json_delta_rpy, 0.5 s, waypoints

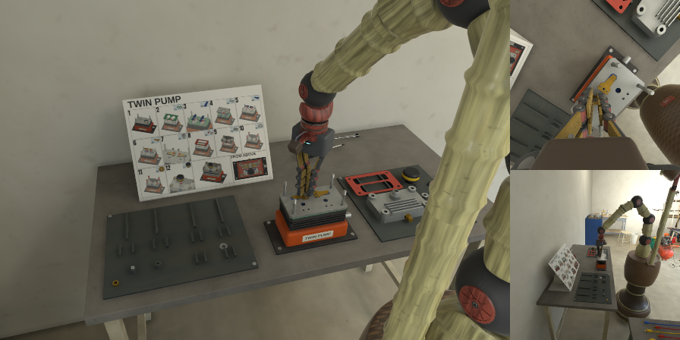R 509 158 936, 0 1 -100, -69 -72 0, 7. Base. Camera -275 417 1582, 80 -12 -59, -15 -99 0

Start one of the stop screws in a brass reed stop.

{"arm": {"position": {"x": 2.6, "y": 3.7, "z": 0.0}, "rotation": {"roll": -0.3, "pitch": -0.1, "yaw": 35.6}, "grip": 0.10}, "base": {"forward": 0.1, "left": -0.1, "turn_left": 0.0}}
